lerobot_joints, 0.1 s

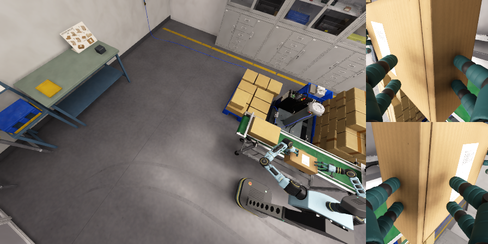R joints 64 60 -62 105 116 -64 -52, 479 -122 968, 5 75 -66, 4 65 75, 59, tips 18 -40 132, 19 35 131, -19 35 131, -19 -41 131. L joints 43 39 -26 95 97 -92 -55, 491 130 968, -5 -75 -66, 4 66 -75, 68, tips 18 40 132, 19 -44 131, -19 -44 131, -19 42 132. Torso joints 647. Base. Camera -304 1151 2295, 40 15 -91, 44 -89 4
{"right_j1.pos": 63.9, "right_j2.pos": 60.2, "right_j3.pos": -62.0, "right_j4.pos": 104.7, "right_j5.pos": 115.6, "right_j6.pos": -64.4, "right_j7.pos": -51.8, "right_grip.pos": 53, "right_thumb_x.pos": 18.2, "right_thumb_y.pos": -40.3, "right_thumb_z.pos": 131.7, "right_index_x.pos": 18.6, "right_index_y.pos": 35.2, "right_index_z.pos": 131.5, "right_middle_x.pos": -18.6, "right_middle_y.pos": 34.6, "right_middle_z.pos": 131.3, "right_ring_x.pos": -18.6, "right_ring_y.pos": -40.5, "right_ring_z.pos": 131.4, "left_j1.pos": 42.8, "left_j2.pos": 39.1, "left_j3.pos": -25.8, "left_j4.pos": 94.7, "left_j5.pos": 97.5, "left_j6.pos": -92.5, "left_j7.pos": -55.4, "left_grip.pos": 61, "left_thumb_x.pos": 18.5, "left_thumb_y.pos": 40.0, "left_thumb_z.pos": 131.7, "left_index_x.pos": 18.6, "left_index_y.pos": -44.0, "left_index_z.pos": 131.3, "left_middle_x.pos": -18.6, "left_middle_y.pos": -43.6, "left_middle_z.pos": 131.3, "left_ring_x.pos": -18.6, "left_ring_y.pos": 41.7, "left_ring_z.pos": 131.6, "t1.pos": 647.3, "forward.pos": 0.0, "left.pos": 0.0, "turn_left.pos": 0.0}

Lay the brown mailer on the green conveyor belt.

{"right_j1.pos": 63.4, "right_j2.pos": 59.8, "right_j3.pos": -61.9, "right_j4.pos": 104.9, "right_j5.pos": 116.0, "right_j6.pos": -63.3, "right_j7.pos": -51.9, "right_grip.pos": 39, "right_thumb_x.pos": 19.1, "right_thumb_y.pos": -27.8, "right_thumb_z.pos": 131.3, "right_index_x.pos": 18.6, "right_index_y.pos": 34.9, "right_index_z.pos": 131.4, "right_middle_x.pos": -18.6, "right_middle_y.pos": 34.2, "right_middle_z.pos": 131.3, "right_ring_x.pos": -18.6, "right_ring_y.pos": -31.1, "right_ring_z.pos": 131.1, "left_j1.pos": 42.1, "left_j2.pos": 38.7, "left_j3.pos": -25.6, "left_j4.pos": 94.9, "left_j5.pos": 97.8, "left_j6.pos": -91.5, "left_j7.pos": -55.5, "left_grip.pos": 47, "left_thumb_x.pos": 18.4, "left_thumb_y.pos": 28.7, "left_thumb_z.pos": 131.4, "left_index_x.pos": 18.6, "left_index_y.pos": -44.3, "left_index_z.pos": 131.3, "left_middle_x.pos": -18.6, "left_middle_y.pos": -43.9, "left_middle_z.pos": 131.3, "left_ring_x.pos": -18.6, "left_ring_y.pos": 35.2, "left_ring_z.pos": 131.7, "t1.pos": 647.5, "forward.pos": -0.7, "left.pos": -3.6, "turn_left.pos": 0.0}
